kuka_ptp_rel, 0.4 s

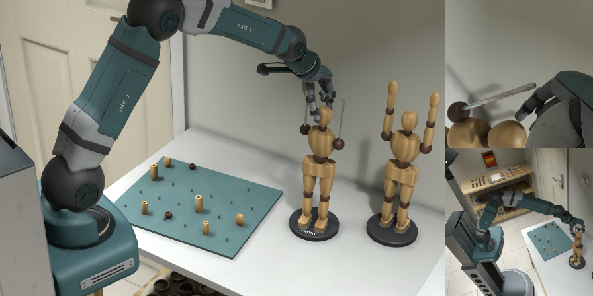R joints 0 28 92 20 -25, 700 3 339, 9 -26 -96, 94 35 0, 31, tips 15 15 124, 15 79 125, 7 43 72. Torso joints 626. Camera -395 -1052 1194, 51 67 -54, 80 -60 0

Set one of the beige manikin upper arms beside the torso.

PTP_REL {A1 -0.76, A2 -4.25, A3 -1.29, A4 5.07, A5 -0.79}
GRIP(31.1)
